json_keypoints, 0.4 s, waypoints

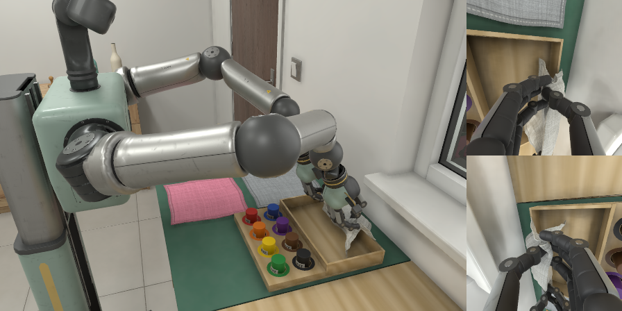R 670 -232 126, 43 0 -90, -90 -1 -43, 0, tips 0 -3 142, 23 2 143, 0 14 148, -23 1 144. L 677 -64 101, 44 -1 -90, 90 -1 44, 0, tips 0 5 142, 23 2 143, 0 -13 148, -23 1 143. Base. Camera 175 -890 721, 23 86 -46, 96 -27 -2
{"right": {"points": [618.7, -232.9, 234.3, 678.9, -232.4, 130.0, 660.8, -232.5, 121.5], "thumb": [0.0, -2.6, 141.6], "index": [23.0, 1.8, 143.4], "middle": [0.0, 14.0, 148.4], "ring": [-23.0, 1.5, 143.7]}, "left": {"points": [624.2, -63.0, 208.9, 685.9, -63.7, 105.5, 667.9, -63.5, 96.7], "thumb": [0.0, 4.6, 142.3], "index": [23.0, 2.1, 143.2], "middle": [0.0, -12.6, 148.3], "ring": [-23.0, 1.1, 143.4]}, "base": [0.0, 0.0, 0.000]}

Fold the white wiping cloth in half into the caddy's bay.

{"right": {"points": [599.6, -233.0, 220.9, 660.7, -232.4, 117.1, 642.6, -232.5, 108.5], "thumb": [0.0, 4.8, 138.2], "index": [23.0, 1.0, 143.0], "middle": [0.0, 0.1, 143.1], "ring": [-23.0, 0.6, 143.6]}, "left": {"points": [608.8, -62.5, 198.4, 672.2, -63.2, 96.1, 654.4, -63.0, 87.0], "thumb": [0.0, -4.6, 137.7], "index": [23.0, 1.8, 143.2], "middle": [0.0, 2.0, 142.6], "ring": [-23.0, 2.0, 143.0]}, "base": [0.0, 0.2, 0.000]}
